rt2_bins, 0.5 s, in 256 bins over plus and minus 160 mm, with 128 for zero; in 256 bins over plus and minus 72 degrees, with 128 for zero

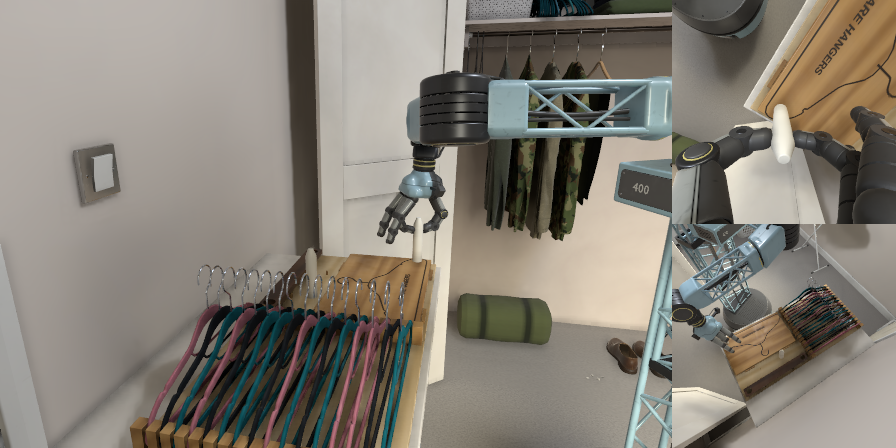R 416 -523 121, 6 -1 -100, 100 5 6, 20, tips 0 -25 157, 30 95 176, 0 19 159, -30 95 176. Base. Camera 948 653 541, -23 -93 -30, -97 25 -1

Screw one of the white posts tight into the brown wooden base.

0 127 126 128 128 128 52 246 128 128 128 128 128 128 128 128 128 128 128 128 128 128 128
